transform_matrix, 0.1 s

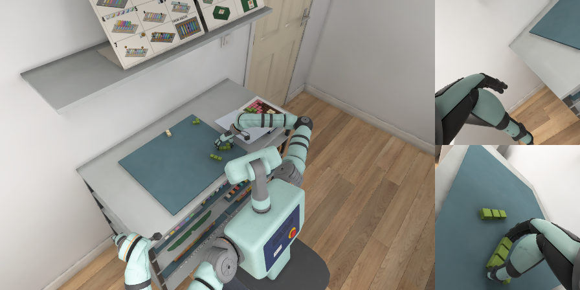R 511 -276 26, 0 0 -100, 60 80 0, 62, tips 13 2 105, 17 76 105, 3 76 105. L 338 419 197, 0 0 -100, -100 -10 0, 81, tips 13 10 103, 18 -89 104, 3 -90 105. Base. Camera -111 500 1134, 44 -51 -74, -73 -68 3
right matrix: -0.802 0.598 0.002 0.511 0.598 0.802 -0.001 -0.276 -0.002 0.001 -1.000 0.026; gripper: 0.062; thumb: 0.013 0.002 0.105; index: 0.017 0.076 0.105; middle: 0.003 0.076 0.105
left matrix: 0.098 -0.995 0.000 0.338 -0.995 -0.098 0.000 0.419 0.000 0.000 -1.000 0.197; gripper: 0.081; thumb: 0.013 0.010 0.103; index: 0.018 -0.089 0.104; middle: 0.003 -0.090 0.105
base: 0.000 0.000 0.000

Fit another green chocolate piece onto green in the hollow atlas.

right matrix: -0.799 0.601 0.001 0.512 0.601 0.799 -0.001 -0.277 -0.001 0.000 -1.000 0.045; gripper: 0.047; thumb: 0.013 0.006 0.106; index: 0.017 0.074 0.105; middle: 0.003 0.074 0.105
left matrix: 0.098 -0.995 0.000 0.338 -0.995 -0.098 -0.001 0.419 0.001 0.000 -1.000 0.197
